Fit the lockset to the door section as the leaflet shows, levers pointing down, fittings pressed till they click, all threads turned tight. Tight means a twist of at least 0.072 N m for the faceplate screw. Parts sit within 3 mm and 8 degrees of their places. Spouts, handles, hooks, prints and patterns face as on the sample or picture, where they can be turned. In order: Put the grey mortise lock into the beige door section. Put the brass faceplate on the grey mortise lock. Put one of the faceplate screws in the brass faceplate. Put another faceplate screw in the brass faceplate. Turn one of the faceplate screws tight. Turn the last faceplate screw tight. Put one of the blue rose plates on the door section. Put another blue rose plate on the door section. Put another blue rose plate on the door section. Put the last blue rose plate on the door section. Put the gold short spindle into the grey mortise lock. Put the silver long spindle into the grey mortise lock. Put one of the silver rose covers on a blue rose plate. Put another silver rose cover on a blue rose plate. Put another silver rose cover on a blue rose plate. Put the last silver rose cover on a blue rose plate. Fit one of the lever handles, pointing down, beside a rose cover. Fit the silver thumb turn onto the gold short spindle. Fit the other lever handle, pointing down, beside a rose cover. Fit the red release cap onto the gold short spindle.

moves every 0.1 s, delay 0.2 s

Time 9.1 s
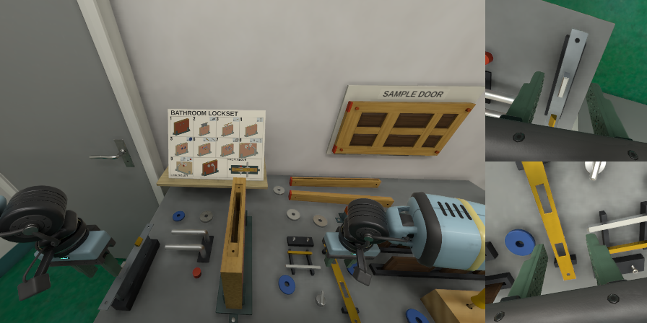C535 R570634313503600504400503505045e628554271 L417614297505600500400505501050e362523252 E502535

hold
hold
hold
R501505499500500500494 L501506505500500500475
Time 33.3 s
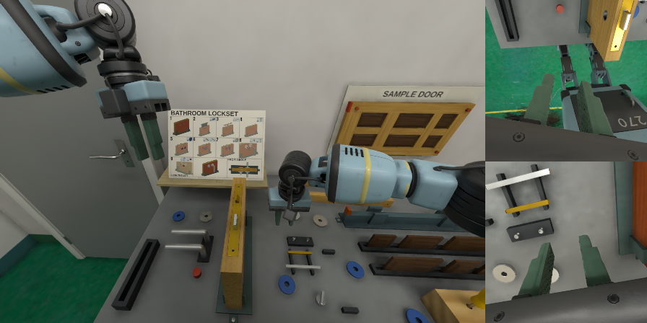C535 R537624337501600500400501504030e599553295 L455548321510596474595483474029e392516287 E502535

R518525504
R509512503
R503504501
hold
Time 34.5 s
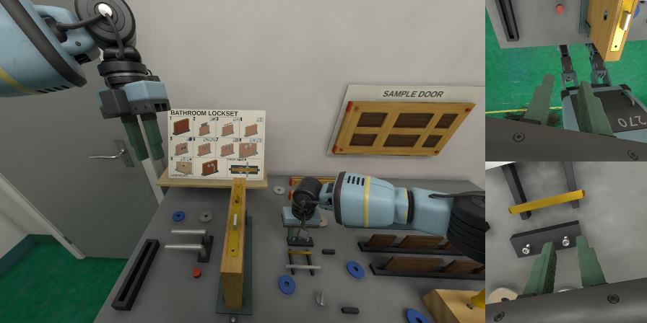C535 R547643340500600501400500505024e602562293 L455548321510596474595483473029e392516287 E502535

R499503500500500500476
R499501500
hold
hold
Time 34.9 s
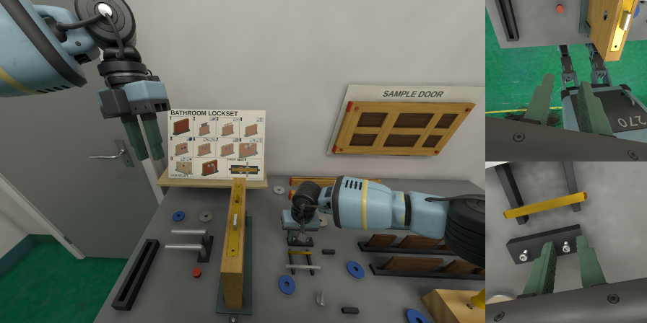C535 R547646340500600501400500505023e601564293 L455548321510596474595483473029e392516287 E502535

R500498500
R500489500
R499477501
R493470503
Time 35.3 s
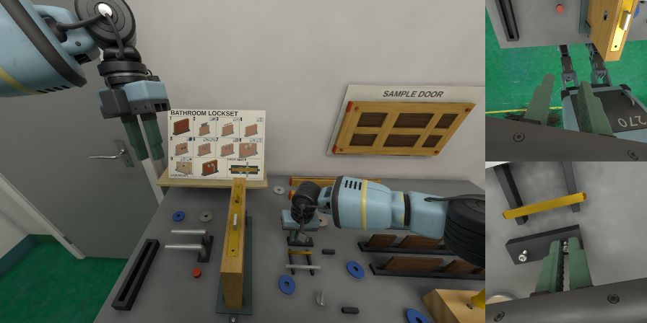C535 R547645340501600501400500505008e601564293 L455548321510596474595483473029e392516287 E502535

R484467505
R474461508e482479512
R467454511
R465452512
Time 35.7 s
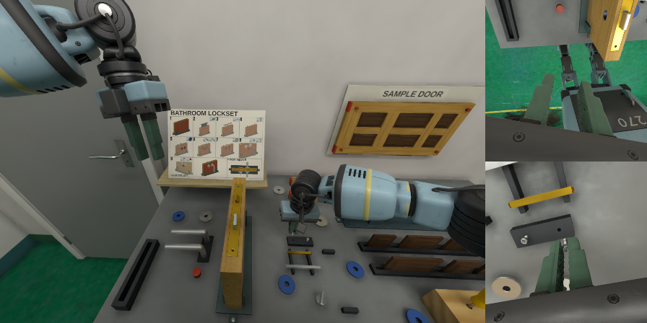C535 R543634341500600501400500505008e600558294 L455548321510596474595483473029e392516287 E502535

R464452513499500500500
R463452513
R463452513
R462453513
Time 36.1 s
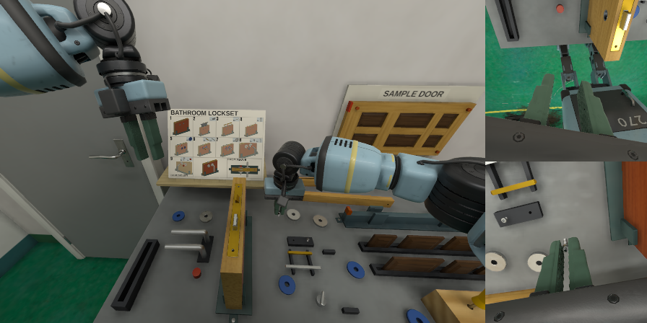C535 R529613346500600501400500505008e589548299 L455547320510596474595483473029e392516287 E502535

R461456512500499500500
R461466512
R462477511
R468491509
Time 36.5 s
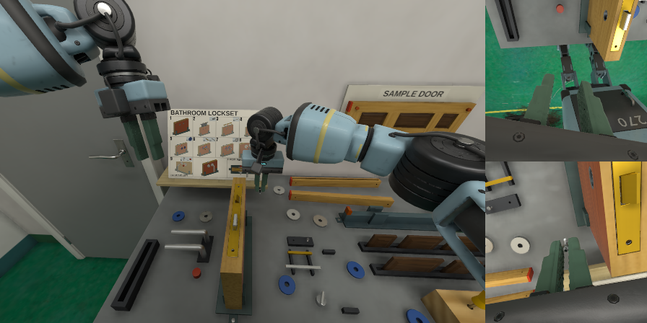C535 R512593351500600500400500504008e571539303 L455547320510596474595483473029e392516287 E502535

R476501506
R488504503
hold
hold
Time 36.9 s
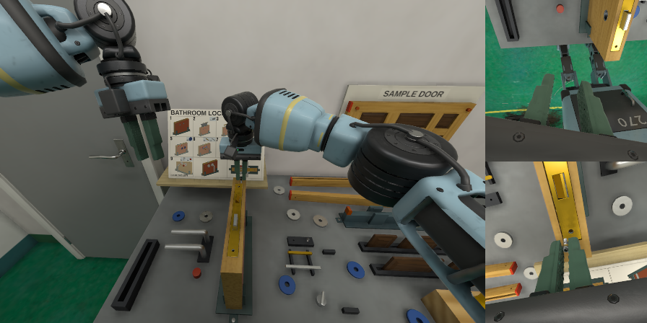C535 R497587355500600500400500504008e553538302 L455547320510596474595483473029e392516287 E502535

hold
R500503498
R500505496
R500505496
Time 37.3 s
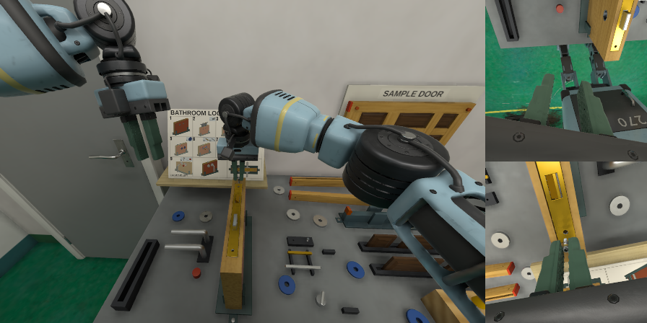C535 R497587355500600500400500504008e553538302 L455547320510596474595483473029e392516287 E502535

R500504499
R500505500
R500506500
R500506500
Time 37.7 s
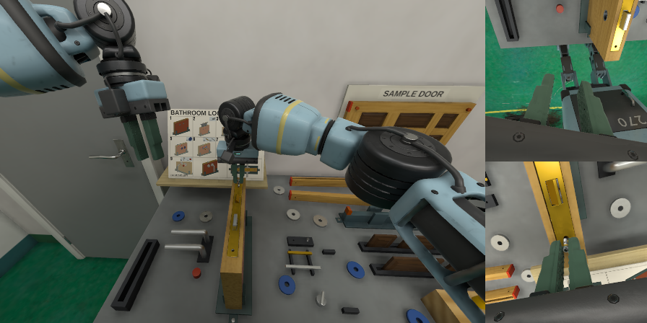C535 R497589354500600500400500504008e554538303 L455547320510596474595483473029e392516287 E502535

R500506500
R500504500
hold
hold
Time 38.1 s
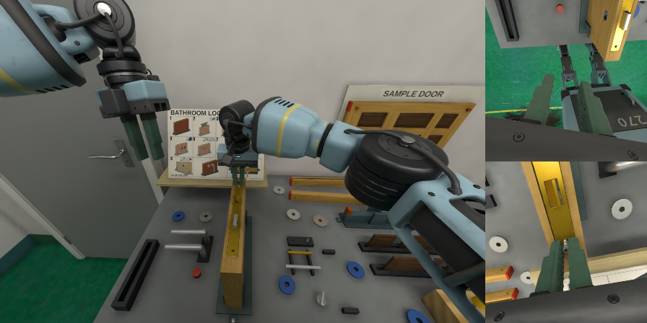C535 R497592354500600500400500504008e554540303 L455547320510596474595483473029e392516287 E502535

R500504500
R500507500
hold
R500501500501500501519
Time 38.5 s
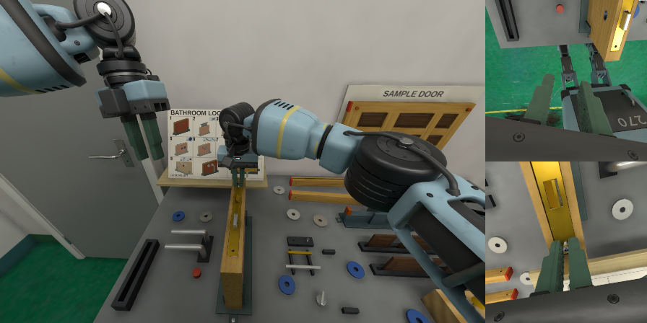C535 R497593354500600500400500504008e554540303 L455547320510596474595483473029e392516287 E502535

hold
R500500500500500500500
hold
R500498500500500500503
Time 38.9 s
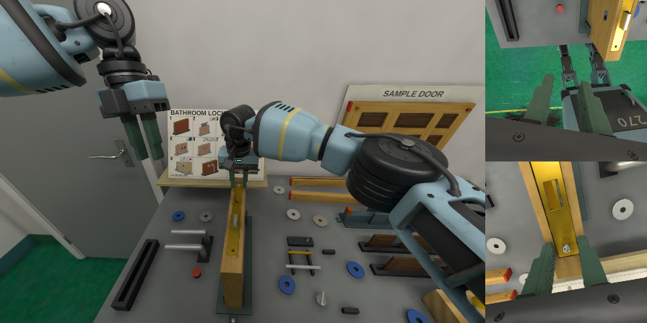C535 R497594354500600501400500504027e555541303 L455547320510596474595483473029e392516287 E502535

R501491500
R505485499
R520487496501500499500 L500500500
R536497493
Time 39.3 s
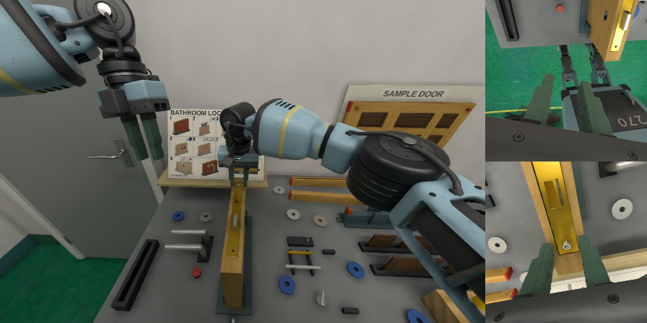C535 R498592354500600501400500504030e555540303 L455547320510596474595483473029e392516287 E502535

R548510491501501499500e551499498
R553523489e554505495
R551533489
R548540489
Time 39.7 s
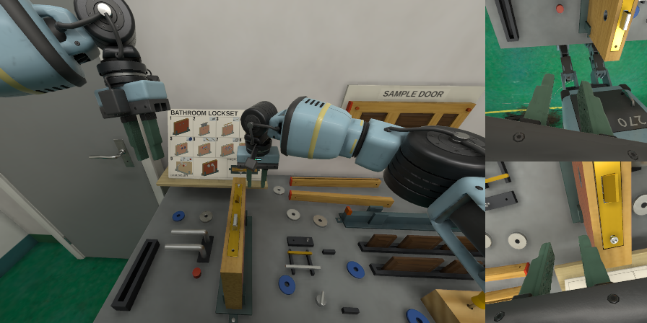C535 R517594350501600503400501505030e577539302 L455547320510596474595483473029e392516287 E502535

R545543489
R543544490
R541546490499499500500
R540546490
